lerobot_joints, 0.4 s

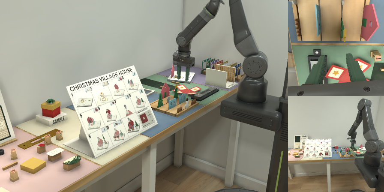R joints -20 31 109 -1 40 -76, 433 63 984, 0 -1 -100, 99 11 0, 37. Torso joints 537. Base. Camera -585 1718 1580, 58 -74 -34, -78 -62 2
{"j1.pos": -19.7, "j2.pos": 30.6, "j3.pos": 109.0, "j4.pos": -0.8, "j5.pos": 40.4, "j6.pos": -76.1, "grip.pos": 34, "t1.pos": 537.1, "forward.pos": 0.0, "left.pos": 0.0, "turn_left.pos": 0.0}

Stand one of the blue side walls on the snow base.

{"j1.pos": -31.7, "j2.pos": 31.3, "j3.pos": 115.6, "j4.pos": -0.1, "j5.pos": 32.9, "j6.pos": -60.3, "grip.pos": 34, "t1.pos": 537.0, "forward.pos": 0.0, "left.pos": 0.1, "turn_left.pos": 0.0}
